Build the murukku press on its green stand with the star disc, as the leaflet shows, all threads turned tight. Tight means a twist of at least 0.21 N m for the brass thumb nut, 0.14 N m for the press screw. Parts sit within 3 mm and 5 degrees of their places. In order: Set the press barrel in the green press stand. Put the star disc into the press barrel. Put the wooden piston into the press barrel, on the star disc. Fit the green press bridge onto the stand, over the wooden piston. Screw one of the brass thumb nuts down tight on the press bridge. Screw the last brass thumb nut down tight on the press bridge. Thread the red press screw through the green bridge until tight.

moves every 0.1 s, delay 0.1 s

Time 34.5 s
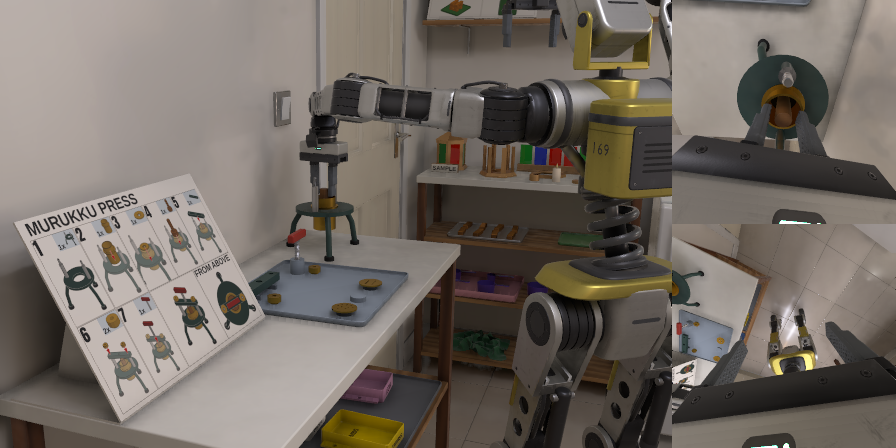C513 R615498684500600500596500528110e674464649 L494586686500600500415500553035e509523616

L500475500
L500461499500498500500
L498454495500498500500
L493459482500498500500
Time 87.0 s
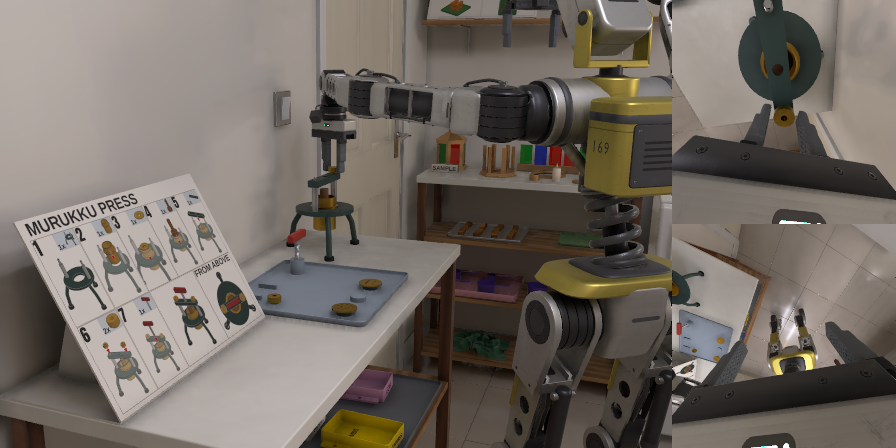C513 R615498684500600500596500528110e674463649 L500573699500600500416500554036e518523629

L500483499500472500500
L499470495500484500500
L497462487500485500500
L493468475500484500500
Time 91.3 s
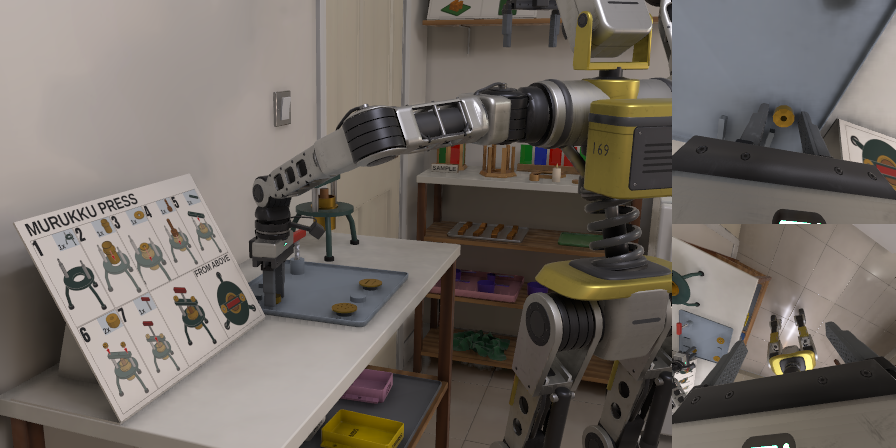C513 R615498684500600500596500528110e674464649 L470619585500600500474500403042e515533538

hold
L500500500500500500469
hold
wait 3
L501488503500496500500
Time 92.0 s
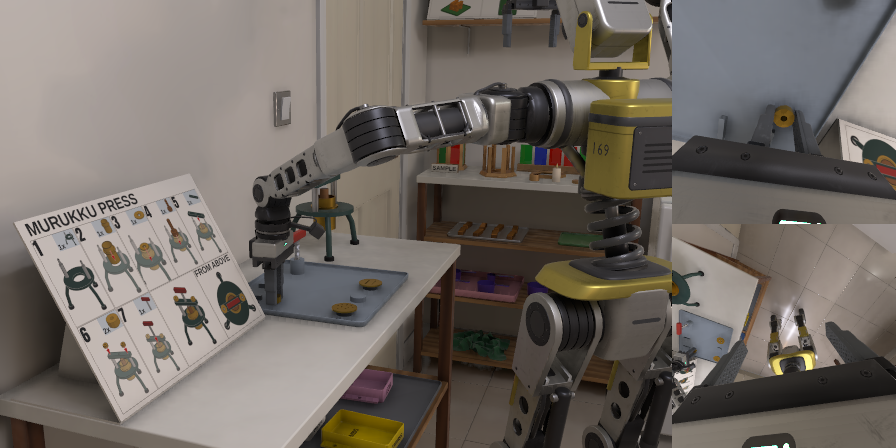C513 R615498684500600500596500528110e674464649 L470619585500600500474500403026e515533538

L502476508500491500500
L505469521500486500500
L507468534500483500500
L508470543500482500500
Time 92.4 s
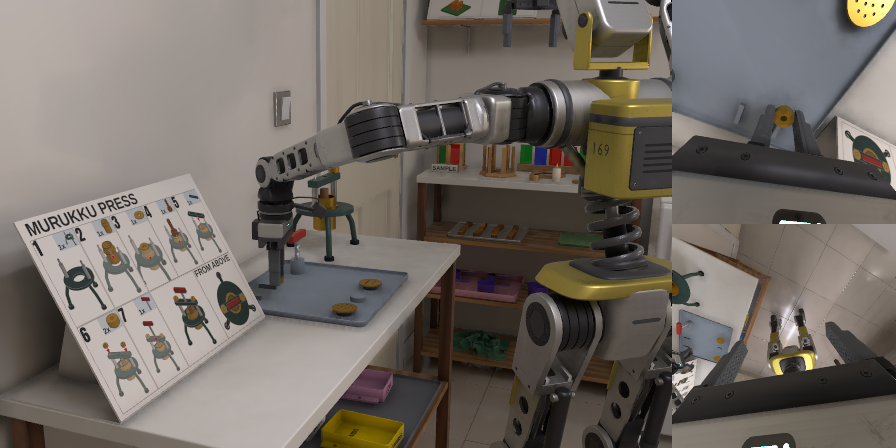C513 R615498684500600500596500528110e674464649 L472607594500600500493500400026e514531539

L509472546500482500500e487501521
L510472547500482499500e485502526
L510471547500482499500
L510472547500481500500
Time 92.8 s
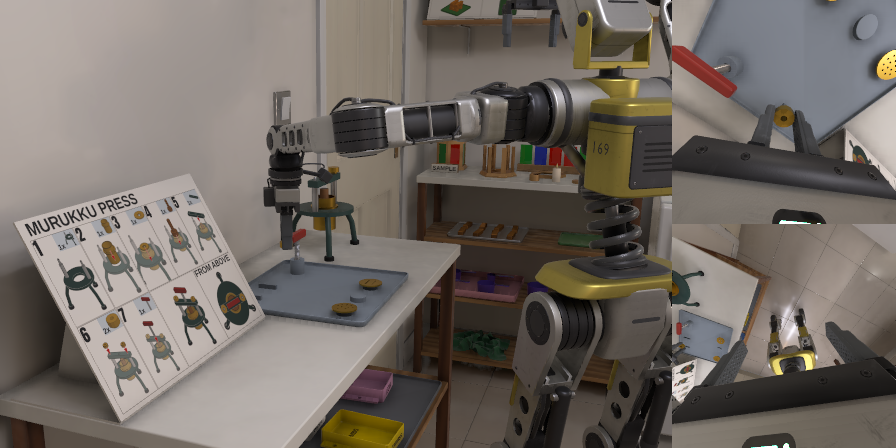C513 R615498684500600500596500528110e674463649 L476595614500600500520500402026e508531550

L510472547500481500500
L510472547500482500500
L510472547501482500500
L510472547501481500500
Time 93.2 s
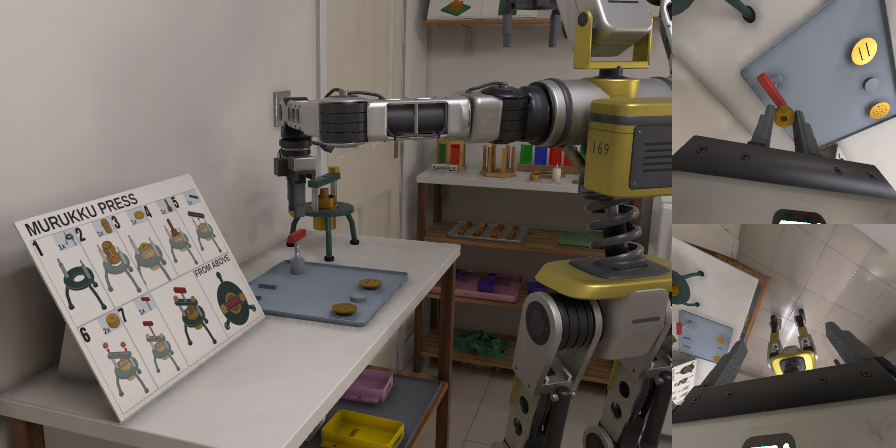C513 R615498684500600500596500528110e674463649 L481583634500600500545500411026e503528565

L510472547500481500500
L510472547500482500500
L510472546500482500500
L510472546500482500500e503486547
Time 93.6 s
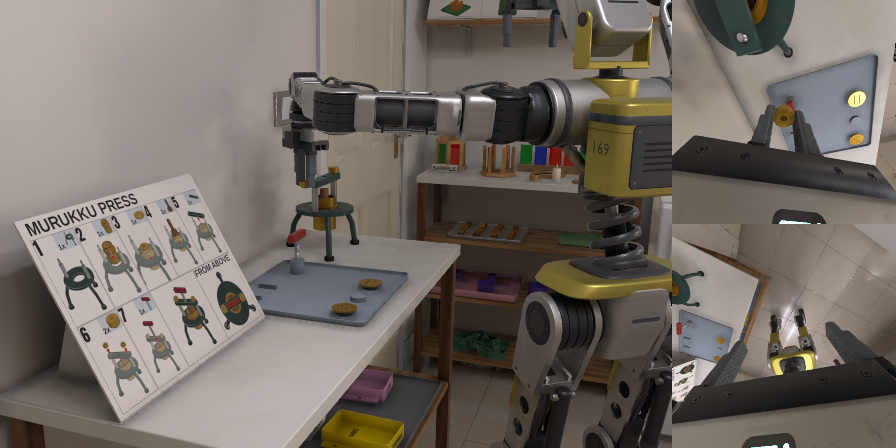C513 R615498685500600500596500528110e674463649 L485570654500600500568500427026e501524584

L510475546500482500500e507484545
L509488540501482500500e508489538
L506504532501482500500
L503515518500486500500
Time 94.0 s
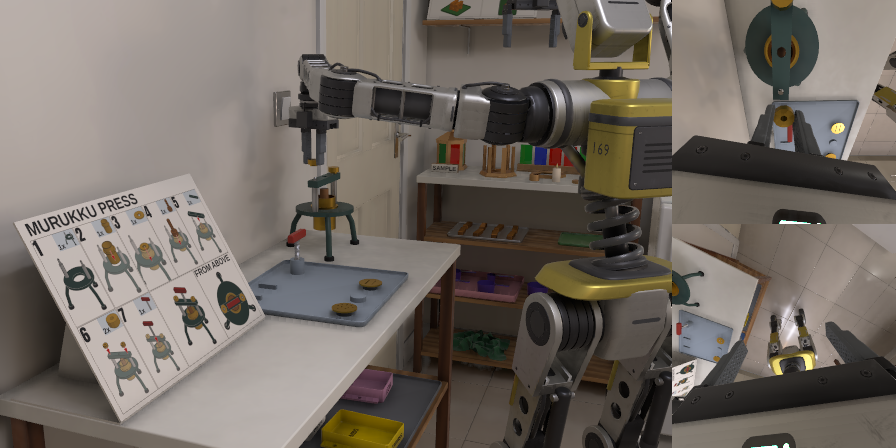C513 R615498685500600500596500528110e674464649 L489565672500600500585500448026e504520601

L501519506500490500500
L500514500
hold
hold
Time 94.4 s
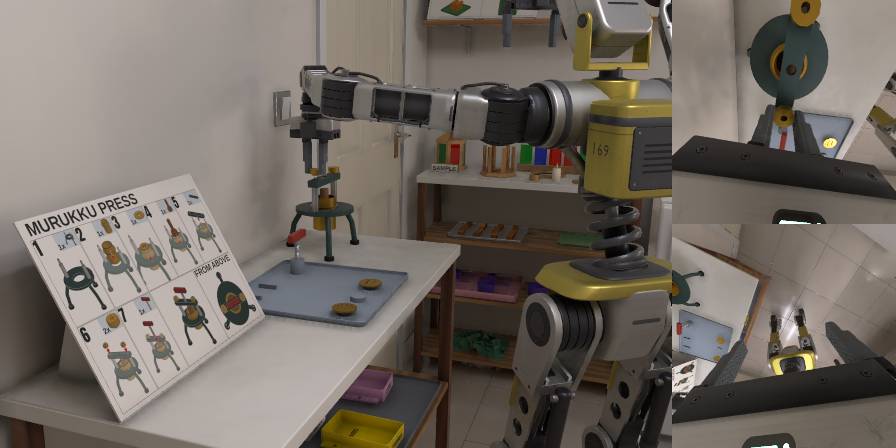C513 R615498684500600500596500528110e674464649 L489571673500600500590500456026e504521603

hold
L499502500
L499504500
L500505500
L500504500500503500500
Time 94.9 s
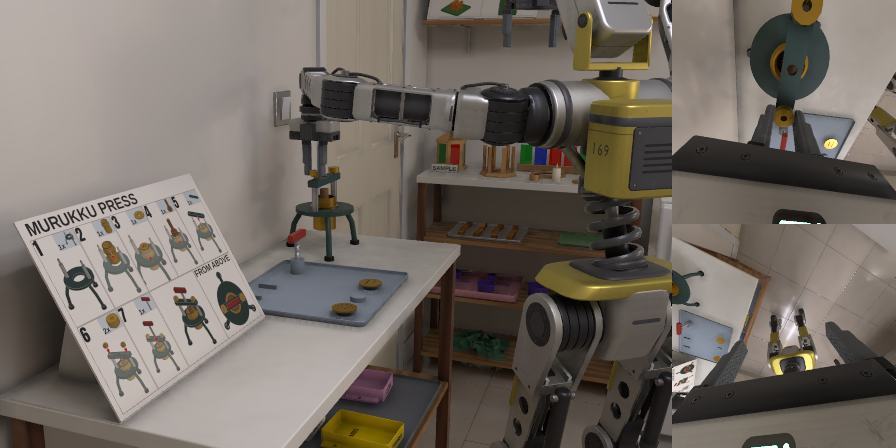C513 R615498684500600500596500528110e674464649 L489572673500600500590500455026e504522603

L500502500500522500500
L500501500500543500500
L500501500500553500500
L500501500500555501500
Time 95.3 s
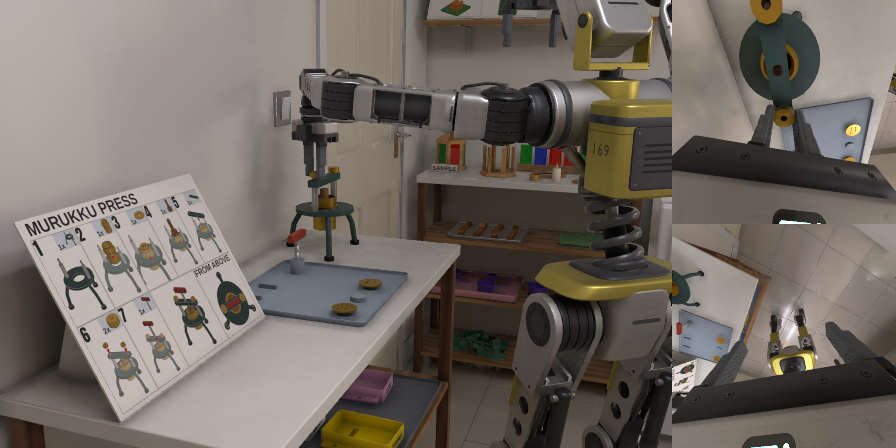C513 R615498684500600500596500528110e674464649 L489572673500600500556500417026e504522603

L500501500500555501500
L500501500500555500500e500498499
L500501500500555500500
L500501500500555500500
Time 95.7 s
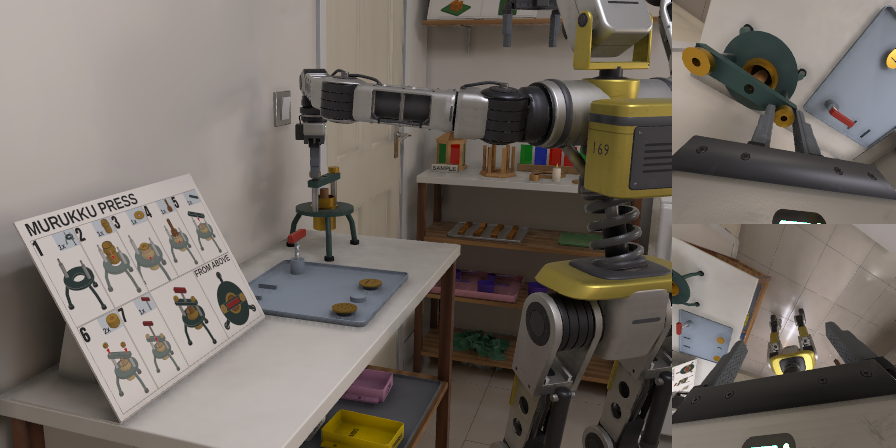C513 R615497684500600500596500528110e674463649 L489572673500600500478500402026e504522603

L500500500500556500500
L500500500500556500500
L500500500500555500500
L500500500501555500500
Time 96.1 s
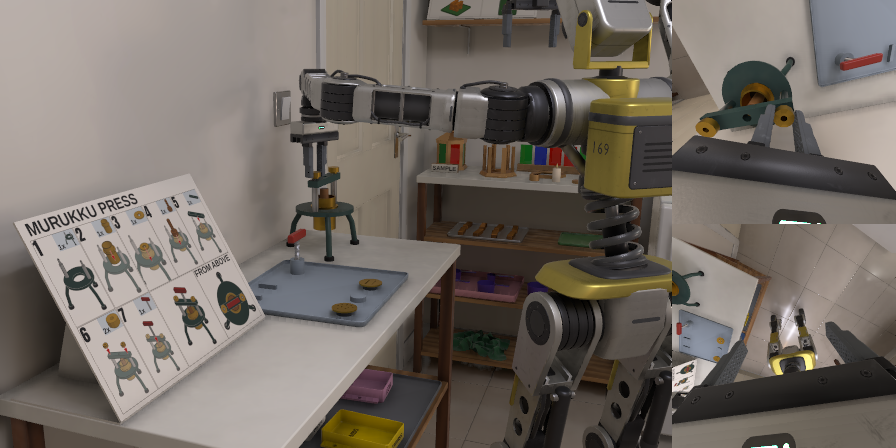C513 R615498684500600500596500528110e674463649 L489572673500600500414500450026e504523603

L500500500501555501500
L500499500500555501500e500498501
L500499500500555500500
L500499500500555500500
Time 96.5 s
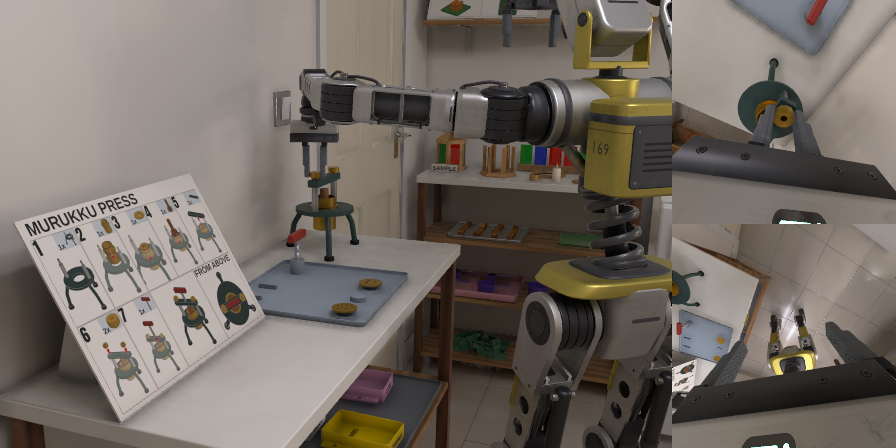C513 R615498685500600500596500528110e674463649 L489572673500600500404500528026e504523602

L500499500500555500500
L500499500500555501500
L500498500500555501500
L500498500500555500500e500498501
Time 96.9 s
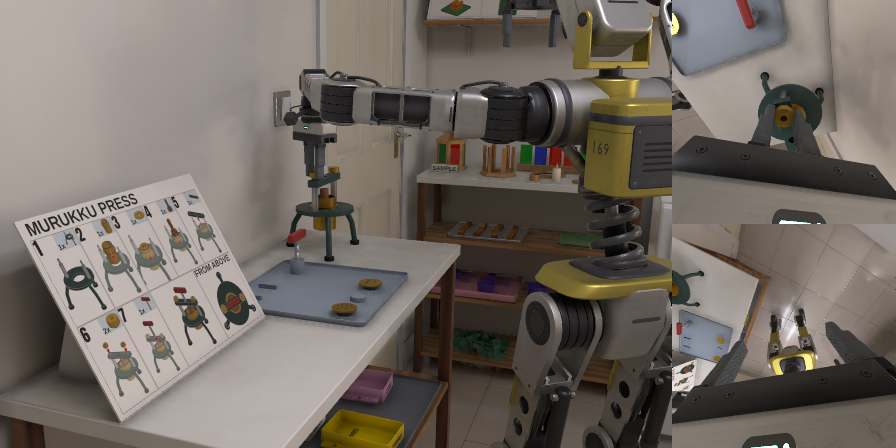C513 R615498685500600500596500528110e674463649 L489572673500600500455500589025e504523603

L500498500500555500500
L501498500500555500500
L501498500500555500500
L501498500500555500500
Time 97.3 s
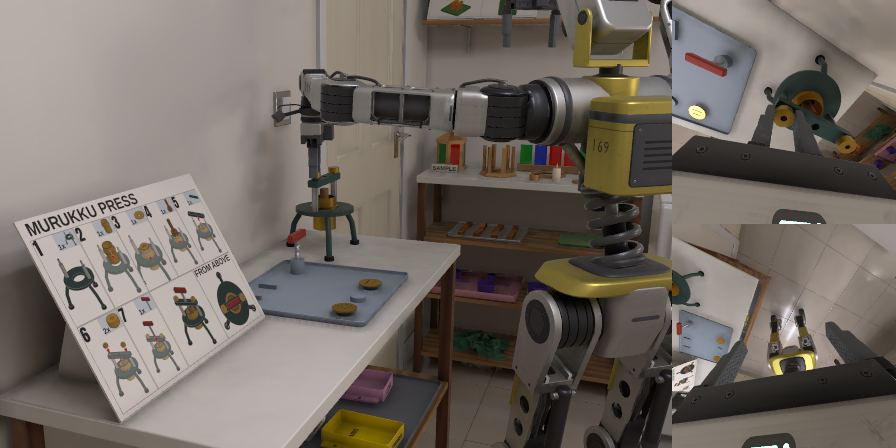C513 R614498685500600500596500528110e675463649 L489572673500600500534500594025e504523603

L500498500501555500500
L500498500501552500500e500498500
L500498500500533501500
L500498500500512501500
